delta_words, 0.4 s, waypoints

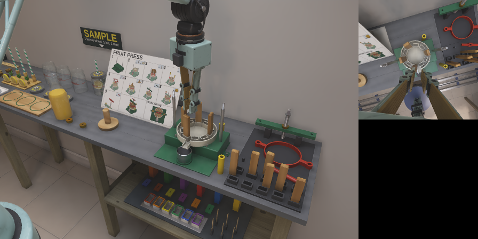R 30 518 859, 0 100 0, 61 0 -79, 21. Camera 737, -1 56 83, 100 2 0

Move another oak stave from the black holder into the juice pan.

R right 39 up 2 near 33 cw 16 open 1
